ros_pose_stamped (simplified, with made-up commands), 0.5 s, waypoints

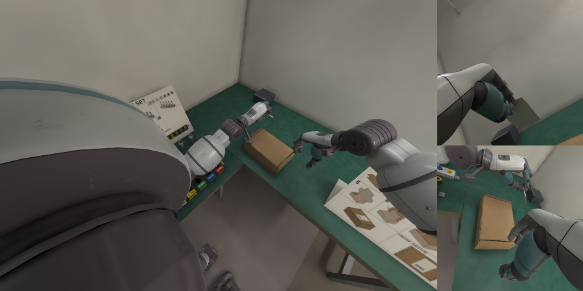R 614 72 980, -3 -10 -99, 49 87 -10, 62, tips 21 16 153, 30 99 155, 6 99 155. L 715 349 988, 84 0 -54, -54 1 -84, 0, tips 21 -52 152, 30 -66 153, 5 -67 153. Base. Camera 111 56 1513, 40 45 -80, 75 -66 0
right_pose: {position: {x: 0.6137, y: 0.0718, z: 0.9795}, orientation: {x: -0.253, y: -0.966, z: 0.054, w: 0.001}}
right_gripper: {position: 0.0625}
right_thumb: {thumb_x: 0.0213, thumb_y: 0.0165, thumb_z: 0.1531}
right_index: {index_x: 0.0295, index_y: 0.0994, index_z: 0.1547}
right_middle: {middle_x: 0.0055, middle_y: 0.0993, middle_z: 0.1546}
left_pose: {position: {x: 0.7153, y: 0.3487, z: 0.9880}, orientation: {x: -0.617, y: 0.624, z: -0.338, w: 0.340}}
left_gripper: {position: 0.0000}
left_thumb: {thumb_x: 0.0214, thumb_y: -0.0519, thumb_z: 0.1516}
left_index: {index_x: 0.0297, index_y: -0.0659, index_z: 0.1532}
left_middle: {middle_x: 0.0052, middle_y: -0.0670, middle_z: 0.1531}
base: {forward: 0.0000, left: 0.0000, turn_left: 0.000}

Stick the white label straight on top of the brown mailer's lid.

right_pose: {position: {x: 0.6372, y: 0.0910, z: 0.9695}, orientation: {x: -0.165, y: -0.983, z: 0.074, w: 0.001}}
right_thumb: {thumb_x: 0.0215, thumb_y: 0.0164, thumb_z: 0.1531}
right_index: {index_x: 0.0295, index_y: 0.0996, index_z: 0.1547}
left_pose: {position: {x: 0.6296, y: 0.2509, z: 0.9880}, orientation: {x: -0.631, y: 0.613, z: -0.330, w: 0.343}}
left_gripper: {position: 0.0004}
left_thumb: {thumb_x: 0.0219, thumb_y: -0.0779, thumb_z: 0.1395}
left_index: {index_x: 0.0287, index_y: -0.0443, index_z: 0.1421}
left_middle: {middle_x: 0.0070, middle_y: -0.0562, middle_z: 0.1478}
base: {forward: -0.0002, left: 0.0000, turn_left: 0.000}
